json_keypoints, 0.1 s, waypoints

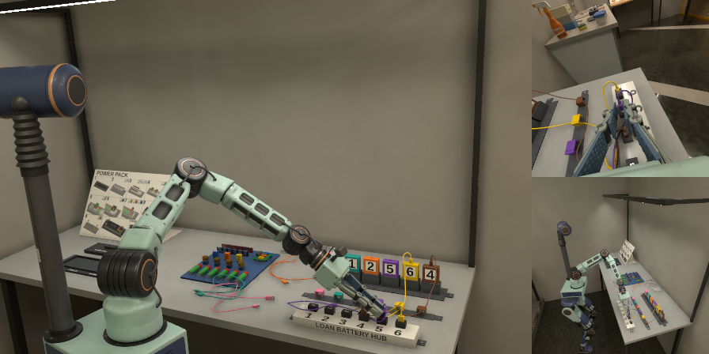R 536 -368 923, 19 -78 -60, -97 -22 -1, 14. Base. Camera -613 -987 1644, 74 63 -26, 64 -77 -6
{"arm": {"points": [514.1, -273.8, 994.9, 553.0, -363.9, 923.7, 519.7, -371.4, 923.3]}, "base": [0.0, 0.0, 0.000]}

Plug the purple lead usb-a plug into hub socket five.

{"arm": {"points": [516.1, -284.7, 1008.0, 552.5, -365.2, 925.2, 519.9, -372.6, 924.7]}, "base": [-0.1, 0.0, 0.000]}
